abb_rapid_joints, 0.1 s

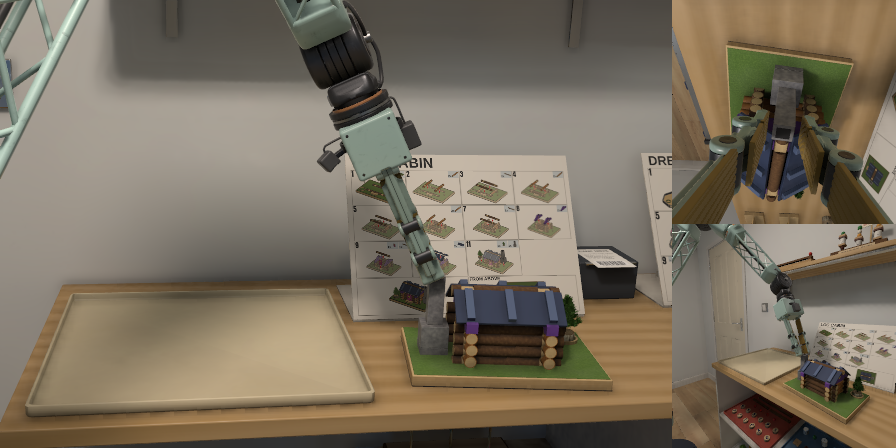R joints 43 29 107 -38 35 86, 532 -635 979, -6 -43 -90, 99 -16 1, 35. Torso joints 18. Base. Camera -664 -278 1355, 95 -17 -25, -17 -98 3
MoveAbsJ [43.2,29.3,106.6,-38.0,34.8,85.7], vmax, fine, tool0;
g_MoveTo 35.4;
Set_torso [18.0];
Set_base [0.0,0.0,0.0];

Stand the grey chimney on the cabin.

MoveAbsJ [42.6,26.7,104.3,-33.7,39.6,81.4], vmax, fine, tool0;
g_MoveTo 75.4;
Set_base [0.0,-0.2,0.0];
